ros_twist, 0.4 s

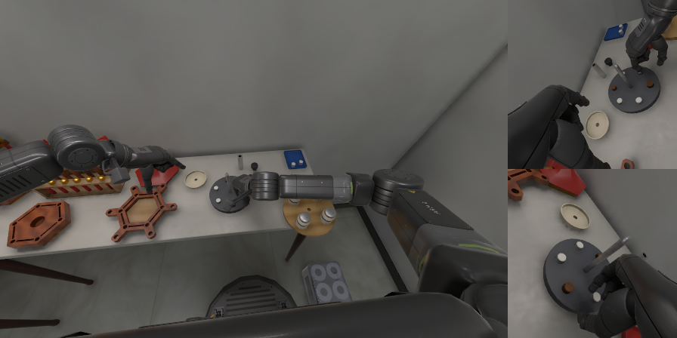R 410 4 70, -1 2 -100, 88 47 0, 18, tips 15 23 124, 15 70 126, 6 44 74, -10 40 66, -22 39 60. L 422 222 211, 0 -1 -100, -71 71 0, 72, tips 15 12 123, 15 -106 124, 6 -44 75, -10 -40 66, -22 -39 60. Base. Head -6 50. Camera 73 -5 653, 63 -7 -78, -10 -99 0

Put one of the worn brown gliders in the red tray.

right_twist: {linear: {x: 0.016, y: 0.084, z: -0.049}, angular: {x: -0.04, y: -0.01, z: 0.07}}
right_gripper: {position: 0.018}
right_thumb: {thumb_x: 0.000, thumb_y: 0.000, thumb_z: 0.000}
right_index: {index_x: 0.000, index_y: 0.000, index_z: 0.000}
right_middle: {middle_x: 0.000, middle_y: 0.000, middle_z: 0.000}
right_ring: {ring_x: 0.000, ring_y: 0.000, ring_z: 0.000}
right_little: {little_x: 0.000, little_y: 0.000, little_z: 0.000}
left_twist: {linear: {x: 0.004, y: 0.012, z: -0.016}, angular: {x: 0.01, y: -0.01, z: -0.04}}
left_gripper: {position: 0.072}
left_thumb: {thumb_x: 0.000, thumb_y: 0.000, thumb_z: 0.000}
left_index: {index_x: 0.000, index_y: 0.000, index_z: 0.000}
left_middle: {middle_x: 0.000, middle_y: 0.000, middle_z: 0.000}
left_ring: {ring_x: 0.000, ring_y: 0.000, ring_z: 0.000}
left_little: {little_x: 0.000, little_y: 0.000, little_z: 0.000}
cmd_vel: {linear: {x: 0.000, y: 0.000}, angular: {z: 0.000}}
head: {pan: 0.00, tilt: 0.00}
